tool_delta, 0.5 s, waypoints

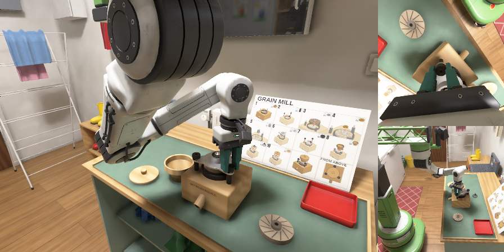R 111 345 522, 0 100 0, -94 0 -33, 25. Camera 516, -1 38 92, 100 3 0

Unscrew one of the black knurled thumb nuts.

R501499500500500443510
